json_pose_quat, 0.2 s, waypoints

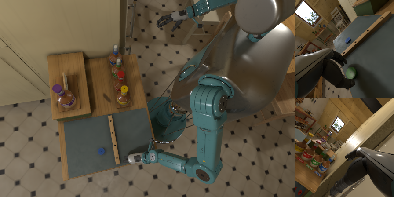R 354 -201 332, 33 34 -88, 62 63 48, 96, tips 15 -12 123, 21 106 124, 4 106 125. L 88 492 45, 0 0 -100, -70 -72 0, 56, tips 15 -11 124, 24 -83 125, 7 -83 125. Base. Camera 165 535 1194, 4 -33 -94, -83 -54 15
{"right": {"position": [0.354, -0.201, 0.332], "rotation": [0.092, 0.368, 0.897, 0.228], "gripper": 0.096, "thumb": [0.015, -0.012, 0.123], "index": [0.021, 0.106, 0.124], "middle": [0.004, 0.106, 0.125]}, "left": {"position": [0.088, 0.492, 0.045], "rotation": [0.001, 0.927, -0.375, -0.001], "gripper": 0.056, "thumb": [0.015, -0.011, 0.124], "index": [0.024, -0.083, 0.125], "middle": [0.007, -0.083, 0.125]}, "base": [0.000, 0.000, 0.000]}

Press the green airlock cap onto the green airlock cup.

{"left": {"position": [0.089, 0.492, 0.026], "rotation": [-0.002, 0.928, -0.372, 0.000], "gripper": 0.034, "thumb": [0.015, -0.024, 0.124], "index": [0.024, -0.071, 0.125], "middle": [0.007, -0.071, 0.125]}}
